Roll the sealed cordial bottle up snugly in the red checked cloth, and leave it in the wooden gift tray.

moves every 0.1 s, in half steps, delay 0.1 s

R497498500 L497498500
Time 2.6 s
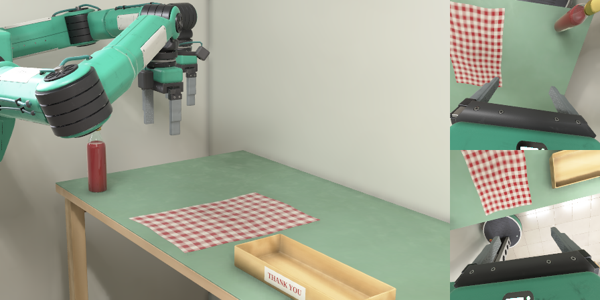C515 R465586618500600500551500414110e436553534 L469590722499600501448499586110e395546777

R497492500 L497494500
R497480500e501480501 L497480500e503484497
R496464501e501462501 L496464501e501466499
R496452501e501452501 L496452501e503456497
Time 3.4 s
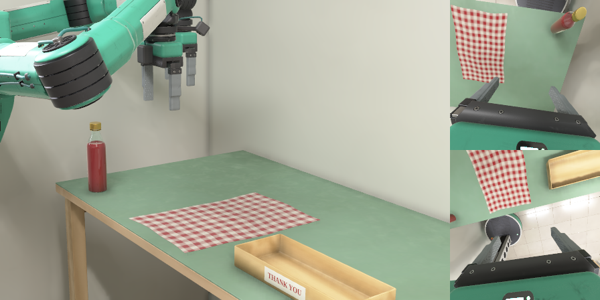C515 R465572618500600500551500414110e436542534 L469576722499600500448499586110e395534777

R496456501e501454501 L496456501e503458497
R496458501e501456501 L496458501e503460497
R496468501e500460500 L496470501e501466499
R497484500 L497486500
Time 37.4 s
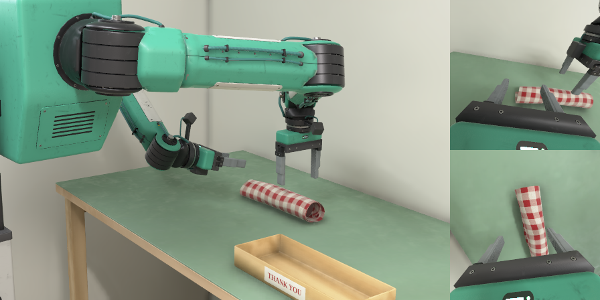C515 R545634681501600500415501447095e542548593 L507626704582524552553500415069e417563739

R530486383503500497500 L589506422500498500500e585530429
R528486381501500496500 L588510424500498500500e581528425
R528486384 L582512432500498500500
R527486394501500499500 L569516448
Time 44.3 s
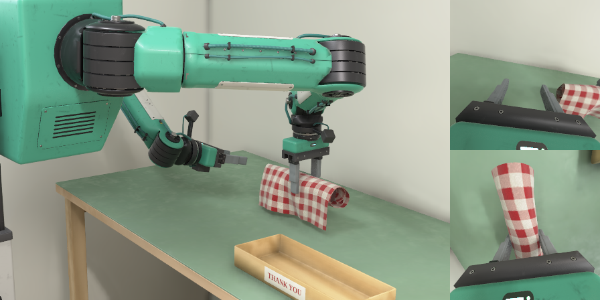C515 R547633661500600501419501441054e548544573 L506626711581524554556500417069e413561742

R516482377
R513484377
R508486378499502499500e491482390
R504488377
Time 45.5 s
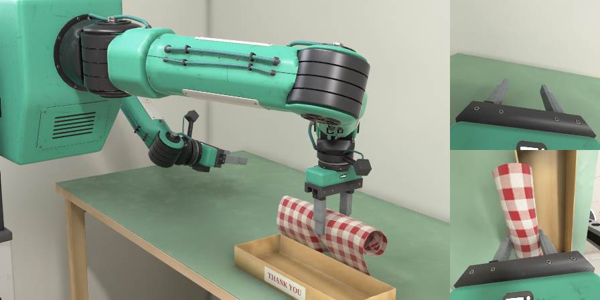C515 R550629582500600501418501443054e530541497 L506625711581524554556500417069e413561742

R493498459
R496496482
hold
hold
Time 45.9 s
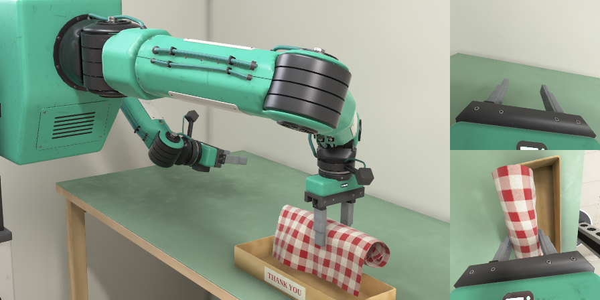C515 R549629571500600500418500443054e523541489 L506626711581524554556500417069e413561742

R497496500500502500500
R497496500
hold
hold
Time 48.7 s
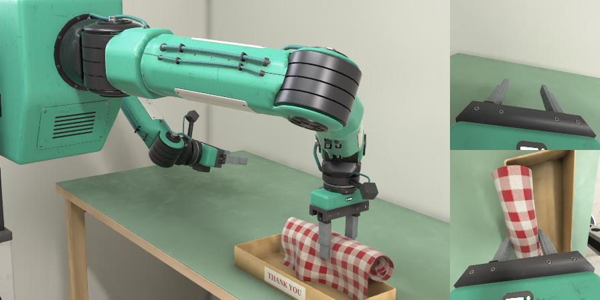C515 R551637574500600500417500444054e527541493 L507626711581524554556500417069e413561742

R469508480
R469508480
R470510482
R473516484
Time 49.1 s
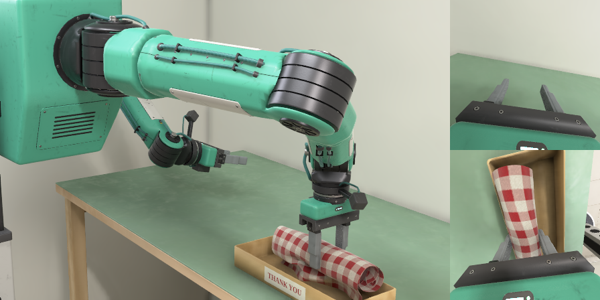C515 R546640570500600500417500444054e525542490 L506625711581524554556500417069e413561742

R479524487
R486526492
R489522494
R492516497
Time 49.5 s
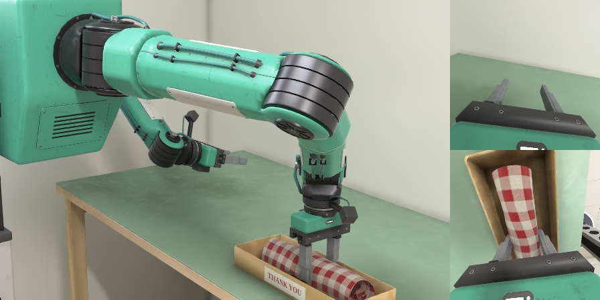C515 R542646567500600500417500444054e524543489 L506626711581524554556500417069e413561742

R494512497
R496510499
R496510499
hold
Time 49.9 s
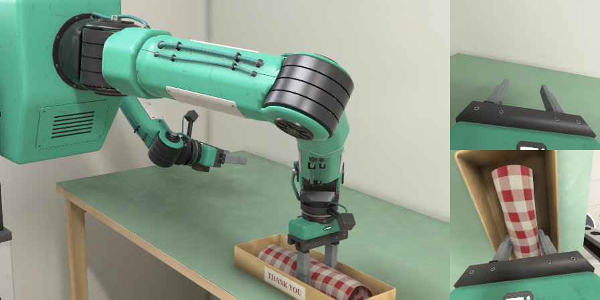C515 R541648567501600500417501444054e524543490 L506625711581524554556500417069e413561742

hold
hold
R496508499499500501519
R496504499
R497500497
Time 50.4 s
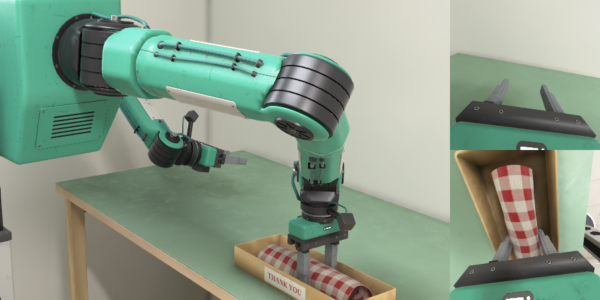C515 R541648567500600500417500444060e525544490 L506626711581524554556500417069e413561742

R496488499
R494478500
R497468500
R499450501
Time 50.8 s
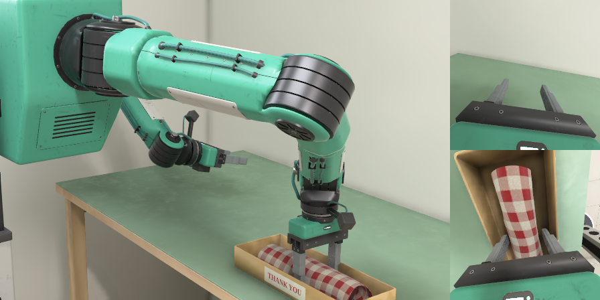C515 R541647566500600500417500444073e524543489 L506625711581524554556500417069e413561742

R499432501
R503418503
R510410507
R517404514
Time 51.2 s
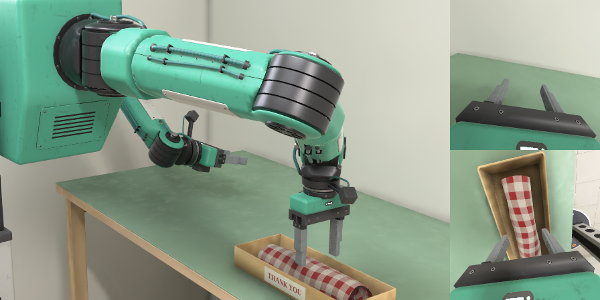C515 R541634567500600500417500444073e519542485 L506626711581524554556500417069e413561742

R523406517
R518428516
R513452513
R506476506
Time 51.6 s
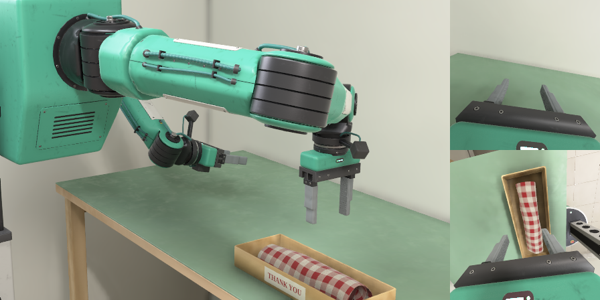C515 R546615570500600500417500444073e518540484 L506626711581524554556500417069e413561742

hold
hold
R497498500
hold
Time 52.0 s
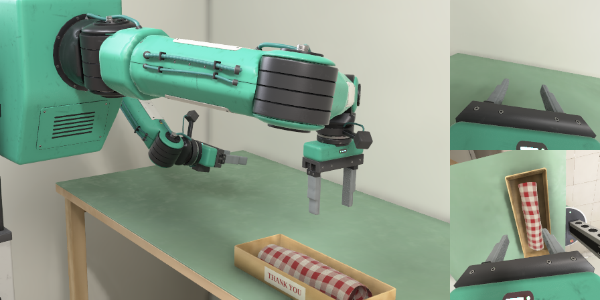C515 R547612570500600500417500444073e519540484 L506625711581524554556500417069e413561742

hold
hold
hold
hold
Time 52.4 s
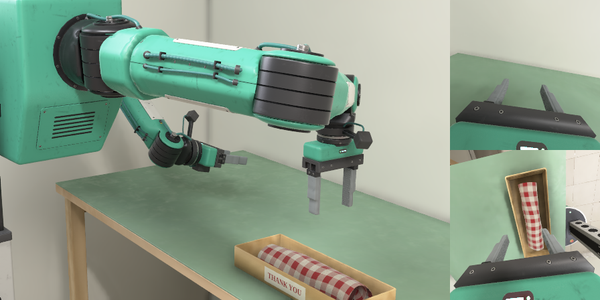C515 R547612570500600500417500444073e519540484 L506626711581524554556500417069e413561742

hold
hold
hold
hold
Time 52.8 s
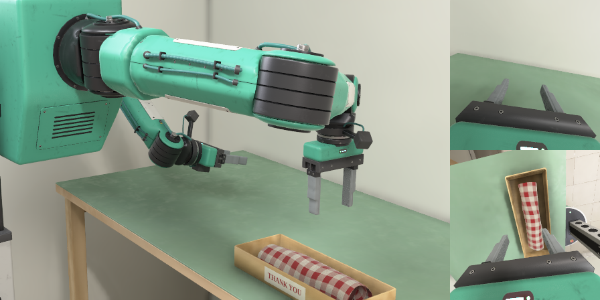C515 R547612570500600500417500444073e519540484 L506626711581524554556500417069e413561742

done
